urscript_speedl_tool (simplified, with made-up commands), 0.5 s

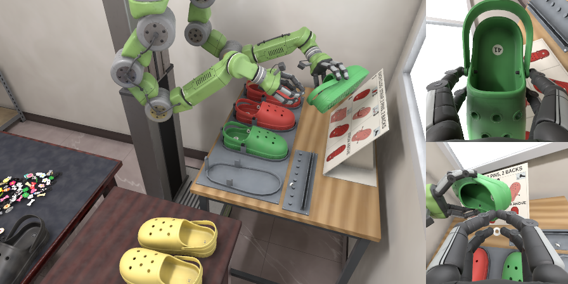R 284 609 947, 88 47 -2, -17 29 -94, 0, tips 19 -8 146, 18 5 146, -18 13 146, -18 -14 147. L 429 619 1001, 32 37 -87, -15 93 34, 110, tips 18 62 147, 18 -64 147, -18 -54 147, -18 53 147. Base. Camera 898, -2 66 75, 100 3 0

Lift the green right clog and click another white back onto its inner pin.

right: speedl(in_tool([0.019, -0.086, 0.107, 0.20, 0.14, 0.06]), a=5)
right: rq_move(255)
right: set_thumb([0.000, 0.000, 0.000])
right: set_index([0.000, 0.000, 0.000])
right: set_middle([0.000, 0.000, 0.000])
right: set_ring([0.000, 0.000, 0.000])
left: speedl(in_tool([0.002, -0.001, -0.001, 0.00, 0.00, 0.00]), a=5)
left: rq_move(64)
left: set_thumb([0.000, 0.000, 0.000])
left: set_index([0.000, 0.000, 0.000])
left: set_middle([0.000, 0.000, 0.000])
left: set_ring([0.000, 0.000, 0.000])
set_base([0.000, 0.000, 0.000])
